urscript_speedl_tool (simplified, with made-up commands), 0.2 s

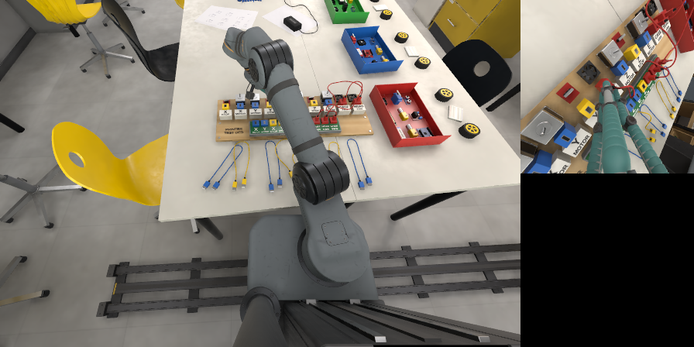R 92 634 669, 56 83 6, 82 -56 10, 14. Base. Head 0 63. Camera 699, 0 89 45, 100 0 0

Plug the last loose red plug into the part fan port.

speedl(in_tool([0.004, 0.002, 0.000, 0.00, 0.00, 0.00]), a=5)
rq_move(196)
set_base([0.000, 0.000, 0.00])
set_head([0.00, 0.00])
